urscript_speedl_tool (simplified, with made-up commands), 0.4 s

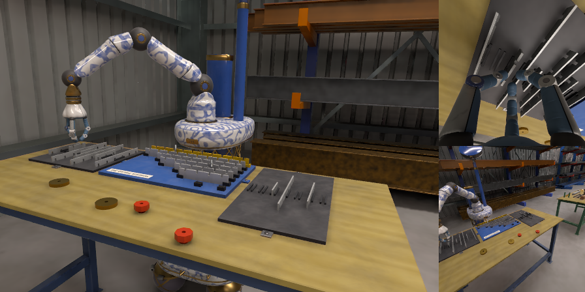R -604 286 1265, 0 100 0, 92 0 -38, 17, tips 0 -17 147, 15 8 146, -14 8 147. Base. Camera 1207, 1 23 97, 100 -3 0

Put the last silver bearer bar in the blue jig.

speedl(in_tool([0.003, 0.001, 0.005, 0.00, 0.00, 0.00]), a=5)
rq_move(224)
set_thumb([0.000, 0.000, 0.000])
set_index([0.000, 0.000, 0.000])
set_middle([0.000, 0.000, 0.000])
set_base([0.000, 0.000, 0.000])
